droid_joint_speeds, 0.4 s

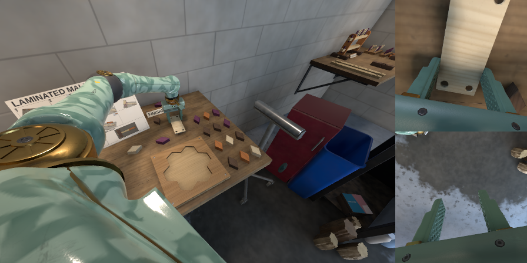R joints 117 83 -120 118 -122 97 -85, 372 -415 147, 0 0 -100, 100 0 0, 48. L joints 80 63 -98 60 117 -80 83, 484 551 28, 0 1 -100, -89 45 1, 57. Torso joints 356. Base. Camera 120 54 554, 52 46 -72, 67 -75 0

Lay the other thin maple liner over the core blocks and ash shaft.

[0.00, 0.00, 0.00, 0.01, 0.00, 0.00, 0.00, 0.56, 0.30, 0.35, -0.04, 0.52, 0.02, -0.29, 0.13, 0.57, 0.000, 0.000, 0.000, 0.000]
